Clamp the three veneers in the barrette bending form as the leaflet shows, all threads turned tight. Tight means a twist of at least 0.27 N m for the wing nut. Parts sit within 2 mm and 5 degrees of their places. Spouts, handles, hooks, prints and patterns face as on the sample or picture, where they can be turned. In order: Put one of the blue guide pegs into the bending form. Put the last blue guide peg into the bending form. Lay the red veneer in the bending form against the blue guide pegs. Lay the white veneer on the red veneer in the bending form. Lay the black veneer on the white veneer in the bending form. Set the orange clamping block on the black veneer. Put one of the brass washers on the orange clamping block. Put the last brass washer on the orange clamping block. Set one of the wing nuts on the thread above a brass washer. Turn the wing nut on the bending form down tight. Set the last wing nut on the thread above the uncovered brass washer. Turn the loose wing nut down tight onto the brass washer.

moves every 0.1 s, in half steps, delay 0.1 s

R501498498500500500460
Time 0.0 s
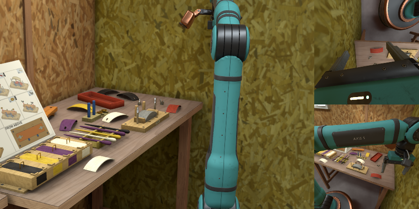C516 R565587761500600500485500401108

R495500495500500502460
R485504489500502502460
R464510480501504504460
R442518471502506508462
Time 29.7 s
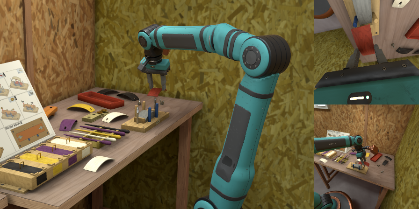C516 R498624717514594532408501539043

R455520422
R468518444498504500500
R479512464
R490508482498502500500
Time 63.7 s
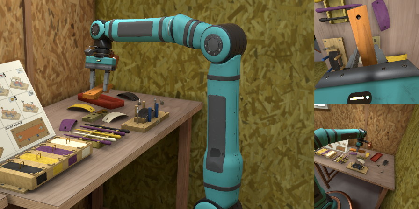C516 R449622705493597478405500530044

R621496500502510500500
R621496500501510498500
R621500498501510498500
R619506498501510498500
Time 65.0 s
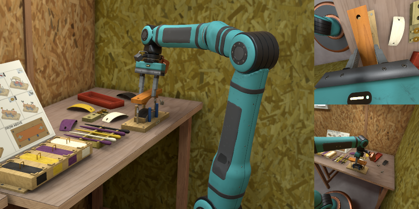C516 R491626706491598480409500541044

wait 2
R501506498
R501514498
R500526498
R500532500
R502538500500502500500
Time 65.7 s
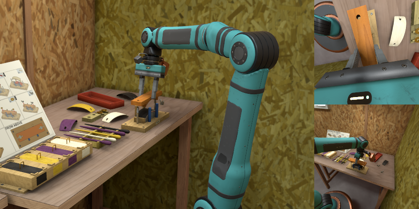C516 R491630706491598480409500541044

R501538498
R501532498
R501524498
R502518500
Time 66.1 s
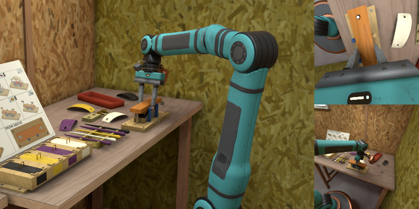C516 R491637706491597480409500542044

R502512500
R501508498
hold
hold
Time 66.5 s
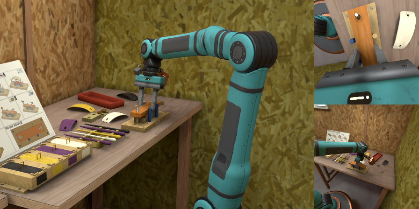C516 R491639706491598480409500542044

hold
R501498498500500500510
R501498498500500500508
hold
R502498500
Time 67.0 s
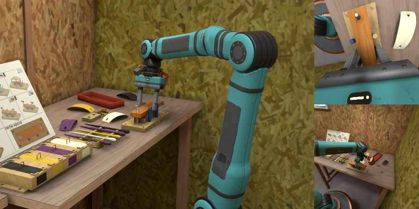C516 R491639706491598480409500542052

hold
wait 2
R501486498
R501472498500498500500
R497448503504494499500
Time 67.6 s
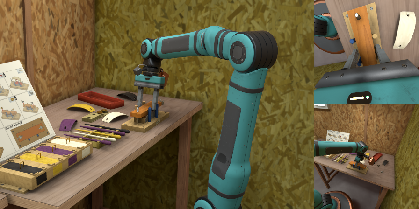C516 R491638706491598480409500542052

R488434509510486498500
R470442522521474493500
R454464532531462491500
R439486539537452491500
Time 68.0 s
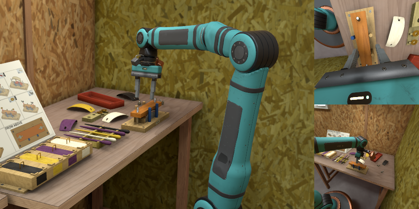C516 R484627710498600493403500524052

R434494543540448495478
R431498545540448497500
R429498546543448500500
R430502543542448504500
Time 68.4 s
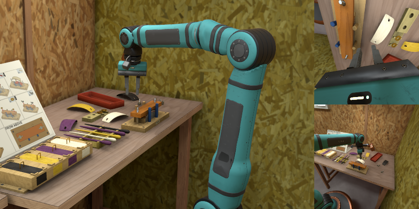C516 R473627718499599516400500494030

R433508539541448509500
R429522540540448513500
R423538541539450515500
R427552538535454516500
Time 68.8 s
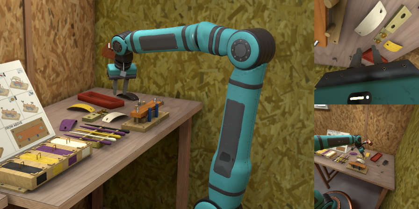C516 R457632727482590540410500457030

R438558531529460518500
R456548521520472514500
R474532512513482511500
R489514507
